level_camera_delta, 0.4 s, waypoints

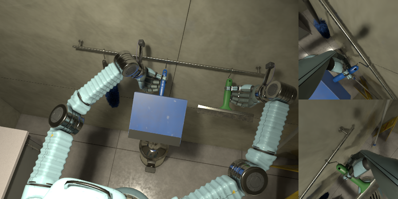R 346 893 452, -88 35 32, 44 87 23, 16, tips 17 72 128, 24 105 127, 7 105 127, -11 104 123, -27 122 105. L 77 897 503, 97 25 -6, 22 -94 -27, 15, tips 15 -74 125, 24 -104 127, 7 -108 128, -11 -112 124, -28 -126 106. Camera 2118, 2 91 41, 100 -2 0

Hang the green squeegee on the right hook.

R501513504508500499486t501513496i499491498m500496499r500498499l500500500 L500511504507500498485t503488497i499508498m500506498r500507498l499499500
